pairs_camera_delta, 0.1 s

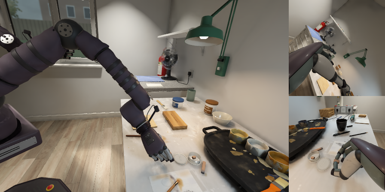R 108 247 546, 56 71 43, 25 35 -90, 0, tips 17 30 121, 18 52 123, 7 36 71, -9 34 62, -23 34 56. L -385 -251 700, 96 11 -25, -28 33 -90, 82, tips 15 25 137, 15 -109 141, 7 -35 80, -9 -32 70, -23 -31 63. Camera 458, 4 -94 -35

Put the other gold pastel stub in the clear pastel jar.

R: position x=+54 y=-7 z=+8 rotation rx=+0.7 ry=+0.9 rz=-0.6 thumb thumb_x=+0 thumb_y=+3 thumb_z=-1 index index_x=+0 index_y=-3 index_z=-1 middle middle_x=+0 middle_y=+0 middle_z=-1 ring ring_x=+0 ring_y=+1 ring_z=-1 little little_x=+0 little_y=+0 little_z=-1 | L: position x=+0 y=+0 z=+0 rotation rx=+0.0 ry=+0.0 rz=-0.1 grip=+1 thumb thumb_x=+0 thumb_y=+0 thumb_z=+0 index index_x=+1 index_y=+0 index_z=+0 middle middle_x=+0 middle_y=+0 middle_z=+0 ring ring_x=+0 ring_y=+0 ring_z=+0 little little_x=+1 little_y=+0 little_z=+1
